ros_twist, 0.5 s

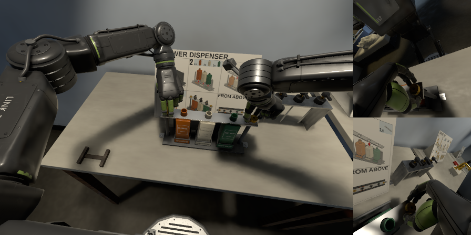R 460 -203 176, 0 0 -100, 53 -85 0, 32, tips 15 24 124, 24 70 125, 6 71 125, -10 40 63, -22 40 56. L 464 90 176, 1 0 -100, 94 34 1, 32, tips 15 -24 124, 24 -71 125, 6 -70 125, -10 -41 62, -22 -40 56. Base. Head 7 50. Camera 102 9 569, 63 8 -77, 12 -99 0

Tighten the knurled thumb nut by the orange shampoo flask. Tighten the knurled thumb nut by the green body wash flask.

right_twist: {linear: {x: -0.004, y: -0.001, z: 0.000}, angular: {x: 0.00, y: 0.02, z: 1.99}}
right_gripper: {position: 0.032}
right_thumb: {thumb_x: 0.000, thumb_y: -0.001, thumb_z: 0.002}
right_index: {index_x: 0.000, index_y: 0.000, index_z: 0.000}
right_middle: {middle_x: -0.002, middle_y: 0.000, middle_z: 0.000}
right_ring: {ring_x: 0.000, ring_y: 0.000, ring_z: 0.005}
right_little: {little_x: 0.001, little_y: 0.000, little_z: 0.003}
left_twist: {linear: {x: -0.003, y: 0.001, z: 0.000}, angular: {x: 0.00, y: 0.00, z: 2.01}}
left_gripper: {position: 0.032}
left_thumb: {thumb_x: 0.000, thumb_y: 0.000, thumb_z: 0.000}
left_index: {index_x: 0.000, index_y: 0.000, index_z: 0.000}
left_middle: {middle_x: 0.000, middle_y: 0.000, middle_z: 0.000}
left_ring: {ring_x: 0.000, ring_y: 0.001, ring_z: 0.007}
left_little: {little_x: 0.001, little_y: 0.000, little_z: 0.006}
cmd_vel: {linear: {x: 0.000, y: 0.000}, angular: {z: 0.000}}
head: {pan: 0.00, tilt: 0.00}
